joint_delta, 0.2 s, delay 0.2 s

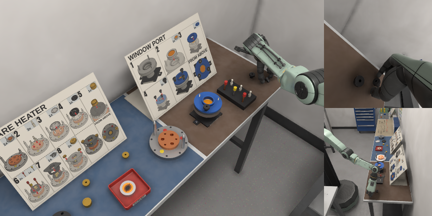R joints 12 51 32 -39 -84 71, 716 -271 901, -24 -2 -97, 11 -99 0, 22, tips 19 27 148, 20 85 150, 8 52 89, -14 49 80. Torso joints 716. Camera 90 686 1899, 55 -34 -76, -53 -85 0

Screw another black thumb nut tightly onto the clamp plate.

R500499502500499499486t500511500i501489500m500500500r500500500
